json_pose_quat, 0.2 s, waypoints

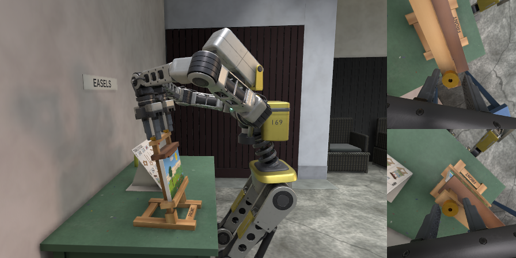R 402 49 1038, -18 2 -98, -76 64 15, 40. L 425 229 1036, -18 2 -98, -76 63 15, 41. Base. Camera 243 1157 1198, 4 -99 -14, -100 -4 -1
{"right": {"position": [0.402, 0.049, 1.038], "rotation": [0.075, 0.423, -0.902, -0.049], "gripper": 0.040}, "left": {"position": [0.425, 0.229, 1.036], "rotation": [0.077, 0.425, -0.901, -0.047], "gripper": 0.041}, "base": [0.000, 0.000, 0.000]}

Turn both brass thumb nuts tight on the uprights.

{"right": {"rotation": [0.075, 0.416, -0.905, -0.048], "gripper": 0.030}, "left": {"position": [0.425, 0.228, 1.036], "rotation": [0.076, 0.424, -0.901, -0.047], "gripper": 0.031}}
